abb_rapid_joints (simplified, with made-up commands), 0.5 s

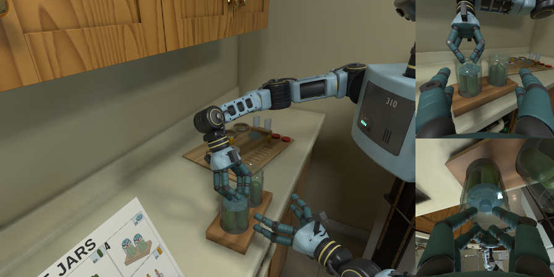R joints 82 1 -81 47 -71 88 5, 504 69 155, -34 39 -86, -77 -64 2, 23, tips 18 -19 130, 19 20 131, -19 15 129, -19 -15 129. L joints -5 73 -39 121 23 27 114, 406 130 137, 53 -85 0, -85 -53 0, 112, tips 19 66 131, 19 -66 131, -19 -66 131, -19 66 131. Torso joints 807. Base. Camera 576 637 622, 1 -89 -46, -100 0 -3
T_ROB_R: MoveAbsJ [82.0,1.3,-81.3,47.1,-70.8,88.4,5.5], v10, fine, tool0;
T_ROB_R: g_MoveTo 23.1;
T_ROB_R: Set_thumb [18.2,-19.4,130.4];
T_ROB_R: Set_index [18.6,20.0,130.8];
T_ROB_R: Set_middle [-18.6,15.0,129.3];
T_ROB_R: Set_ring [-18.6,-14.7,129.4];
T_ROB_L: MoveAbsJ [-4.8,72.9,-39.1,121.2,22.5,27.0,114.0], v10, fine, tool0;
T_ROB_L: g_MoveTo 111.7;
T_ROB_L: Set_thumb [18.6,66.1,131.1];
T_ROB_L: Set_index [18.6,-66.1,131.1];
T_ROB_L: Set_middle [-18.6,-66.1,131.0];
T_ROB_L: Set_ring [-18.6,66.1,131.1];
Set_torso [806.9];
Set_base [0.0,0.0,0.0];

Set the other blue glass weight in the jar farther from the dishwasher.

T_ROB_R: MoveAbsJ [84.3,13.0,-79.2,61.8,-68.5,92.6,8.4], v150, fine, tool0;
T_ROB_R: g_MoveTo 36.3;
T_ROB_R: Set_thumb [18.2,-26.3,131.3];
T_ROB_R: Set_index [18.6,26.4,130.9];
T_ROB_R: Set_middle [-18.6,24.1,130.3];
T_ROB_R: Set_ring [-18.6,-24.3,130.5];
T_ROB_L: MoveAbsJ [-4.7,72.8,-39.1,121.3,22.5,26.9,114.0], v10, fine, tool0;
T_ROB_L: Set_ring [-18.6,66.1,131.0];
Set_base [-0.1,0.1,0.0];
